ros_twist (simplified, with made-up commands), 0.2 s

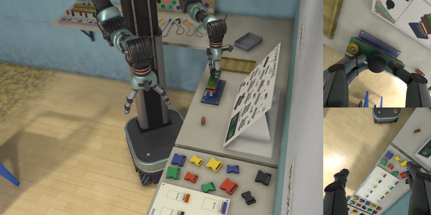R 619 -171 322, 0 0 -100, 0 100 0, 126, tips 0 -75 146, 12 74 147, -12 74 147. L 311 243 136, -1 1 -100, 98 -20 -1, 49, tips 0 33 145, 12 -32 147, -12 -32 147. Base. Camera 1472 -334 1102, -71 18 -68, 31 95 -8

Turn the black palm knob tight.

right_twist: {linear: {x: 0.000, y: 0.000, z: 0.000}, angular: {x: 0.00, y: 0.00, z: 0.00}}
right_gripper: {position: 0.126}
right_thumb: {thumb_x: 0.000, thumb_y: 0.000, thumb_z: 0.000}
right_index: {index_x: 0.000, index_y: 0.000, index_z: 0.000}
right_middle: {middle_x: 0.000, middle_y: 0.000, middle_z: 0.000}
left_twist: {linear: {x: 0.000, y: -0.002, z: -0.004}, angular: {x: 0.00, y: 0.00, z: -0.07}}
left_gripper: {position: 0.041}
left_thumb: {thumb_x: 0.000, thumb_y: -0.020, thumb_z: 0.000}
left_index: {index_x: 0.000, index_y: 0.022, index_z: 0.000}
left_middle: {middle_x: 0.000, middle_y: 0.028, middle_z: 0.000}
cmd_vel: {linear: {x: 0.000, y: 0.000}, angular: {z: 0.00}}
